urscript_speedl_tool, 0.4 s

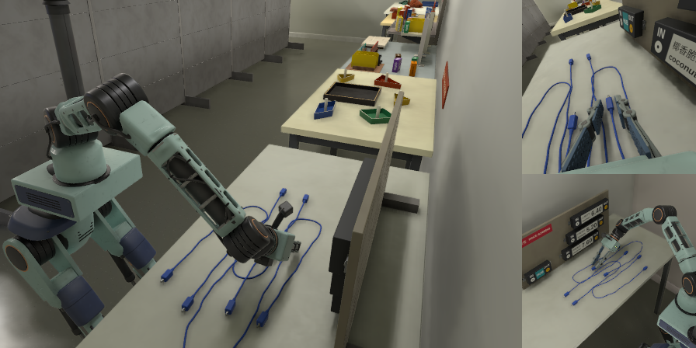R 80 631 793, 35 60 72, 89 1 -45, 28. Base. Camera 666, 1 48 88, 100 -2 0

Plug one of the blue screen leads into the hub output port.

speedl(in_tool([-0.010, 0.000, 0.019, 0.00, 0.00, 0.00]), a=5)
rq_move(203)
set_base([0.000, 0.000, 0.000])
